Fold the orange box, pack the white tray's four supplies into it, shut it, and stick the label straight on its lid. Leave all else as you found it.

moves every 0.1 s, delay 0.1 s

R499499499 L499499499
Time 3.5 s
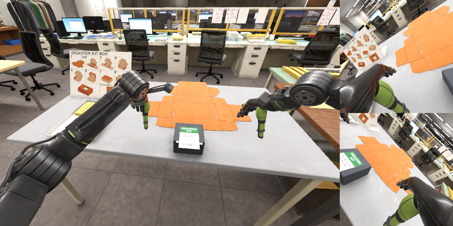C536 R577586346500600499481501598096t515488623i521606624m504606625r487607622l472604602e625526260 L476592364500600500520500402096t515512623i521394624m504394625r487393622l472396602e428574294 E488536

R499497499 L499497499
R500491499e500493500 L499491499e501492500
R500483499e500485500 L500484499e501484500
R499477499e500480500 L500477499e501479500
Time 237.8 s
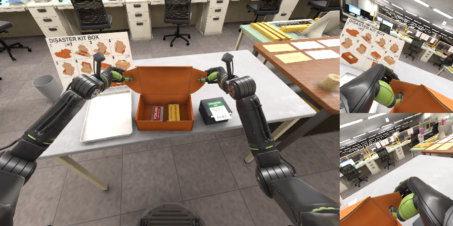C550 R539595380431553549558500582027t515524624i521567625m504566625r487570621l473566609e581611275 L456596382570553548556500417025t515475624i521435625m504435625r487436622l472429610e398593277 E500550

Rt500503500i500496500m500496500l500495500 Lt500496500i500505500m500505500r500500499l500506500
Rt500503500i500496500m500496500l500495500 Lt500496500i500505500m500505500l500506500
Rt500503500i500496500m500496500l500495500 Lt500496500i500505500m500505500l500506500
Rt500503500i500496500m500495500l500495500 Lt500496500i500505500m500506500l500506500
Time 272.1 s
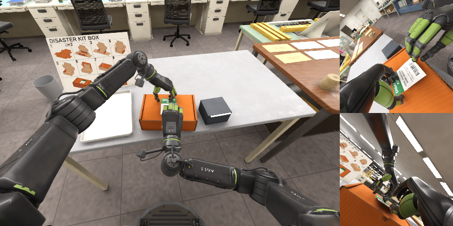C550 R501613341504552585498415552022t515528624i521565626m504565625r487566622l472568609e575616271 L496620369497600500400497499042t515481624i521424626m504425625r487426622l472423609e436573308 E500550

R500498490 Li499504500
R500499497
L497508499
Li499505499
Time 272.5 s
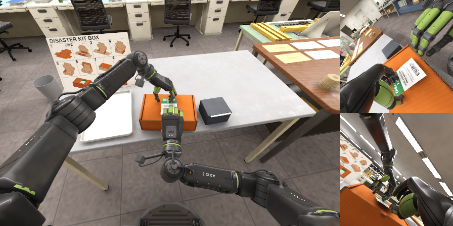C550 R501612337504552585498415552022t515528624i521565626m504565625r487566622l472568609e575617270 L496620369497600500400497499041t515481624i521424626m504426625r487426622l472423609e436573308 E500550

hold
hold
Li501500500
Li501498500
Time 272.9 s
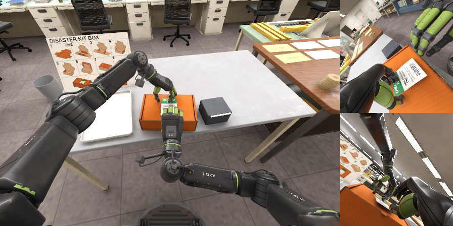C550 R501612337504552585498415552022t515528624i521565626m504565625r487566622l472568609e575617270 L496620369497600501400497499039t515481624i520429625m504425625r487426622l472423609e436573308 E500550

R505494497t500492500i500508500m500509500r500508500l500508500 L497507498i501497500
R518476489t500481500i500519500m500517500r500518500l500517500 L497507496
R533463483m500517500e531491498 L497506494
R546463485r500511500l501508500e543485497 L497506491m500497502
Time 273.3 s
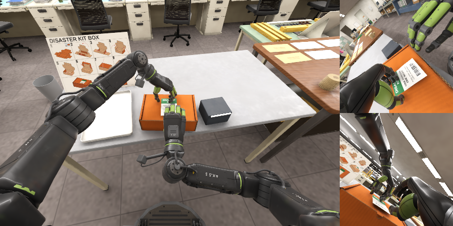C550 R506605334504552585498415552047t515516625i521578626m504578625r487578622l472581610e582615268 L496620369497600501400497499041t515481624i521426625m504425625r487426622l472423609e435574307 E500550

R553468491501500500500l500504500e551479493 L498506487
R556473495e555473488 L498506482
R549478497e550471486 L497506479i500500501
R528487498 L497507478
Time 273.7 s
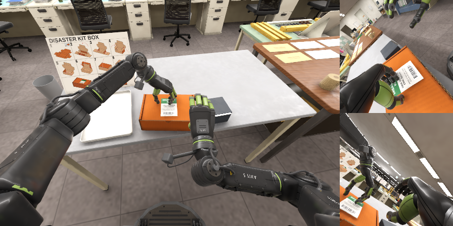C550 R529592330503552585498415552060t515509624i521584626m504584625r487585622l472587610e604604263 L495620364496600501400496498041t515481624i521426625m503424626r487426622l472423609e429576305 E500550

L497507478i500499501m501498502
L497507478
L497507478i500499500m501498501
L497507478
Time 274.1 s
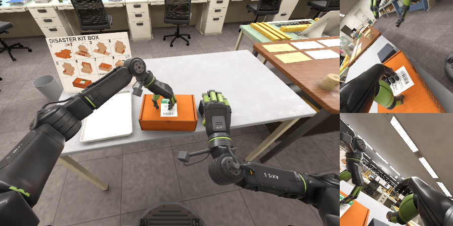C550 R534590330504552585498414552060t515509624i521584626m504584625r487585622l472587610e607602263 L495620356496600501400496498041t515481624i521426626m504425626r487426622l472423609e423579303 E500550

L497500480e488500496
L497479486e491489501
L492458494500498500500m501499501e489481503
L478454499501491497500m500502499
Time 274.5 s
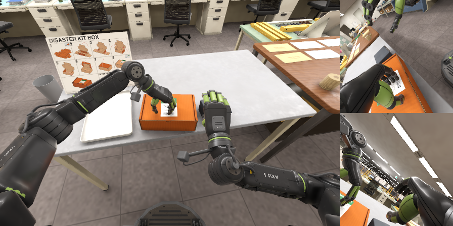C550 R534590330504552585498415552060t515509624i521584626m504584625r487585622l472587610e607602263 L494614349496600500400496498042t515481624i521425626m504423626r487426622l472423609e418575302 E500550

L463463501501485494500
L453471503501482492500
L448477504501480492500
L448479504502479491500
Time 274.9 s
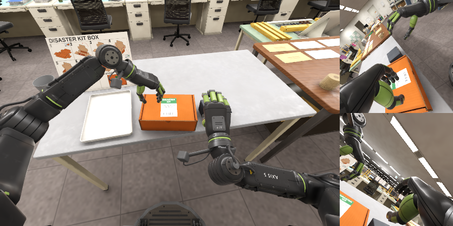C550 R533590330504552586498414552060t515509624i521584626m504584625r487585622l472587610e607603263 L478600351504600502403505475041t515481624i521425626m504425625r487426622l472423609e401573293 E500550

L456482503502482492500
L475490501501490496500
R501499499 L493497500500497499500
hold
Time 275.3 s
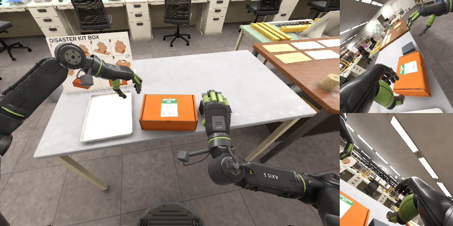C550 R534590330504552586498414552060t515509624i521584626m504584625r487585622l472587610e607603263 L464594353513599507411514456041t515481624i521425626m504425625r487426622l472423609e392572285 E500550

L502499499
hold
hold
hold
